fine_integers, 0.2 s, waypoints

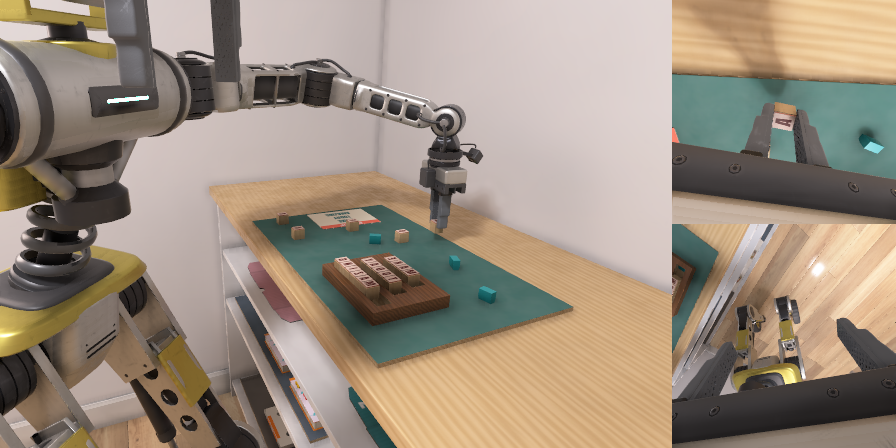R 301 -163 361, 0 0 -100, 0 -100 0, 110. L 482 457 56, 0 0 -100, 49 -87 0, 23. Base. Camera 499 -483 365, -24 91 -33, 97 26 2
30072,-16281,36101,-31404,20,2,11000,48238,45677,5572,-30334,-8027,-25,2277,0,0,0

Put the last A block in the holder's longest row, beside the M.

30072,-16285,36100,-31403,20,0,11000,47989,44564,7672,-30534,-7230,-26,0,-5,0,0
